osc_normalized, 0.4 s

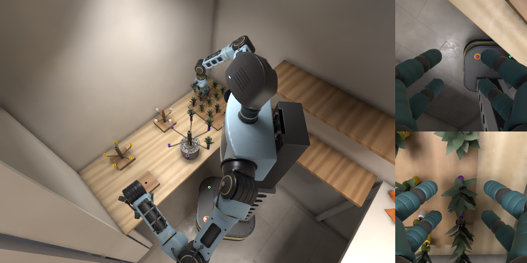R 266 -584 107, 0 0 -100, 78 -62 0, 46, tips 19 -32 131, 19 31 131, -19 31 131, -19 -31 131. L 430 244 195, 0 0 -100, 0 -100 0, 39, tips 19 27 131, 19 -28 131, -19 -28 131, -19 28 131. Base. Camera 180 474 1201, 5 -55 -83, -99 -11 1

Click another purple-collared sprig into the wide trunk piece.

[-0.014, -0.014, -0.242, 0.000, 0.000, 0.000, 0.18, 0.000, 0.000, 0.000, 0.000, 0.000, 0.000, 0.000, 0.000, 0.000, 0.000, 0.000, 0.000, 0.000, 0.000, 0.000, 0.000, 0.000, 0.000, 0.30, 0.000, 0.000, 0.000, 0.000, 0.000, 0.000, 0.000, 0.000, 0.000, 0.000, 0.000, 0.000, 0.000, 0.000, 0.000]
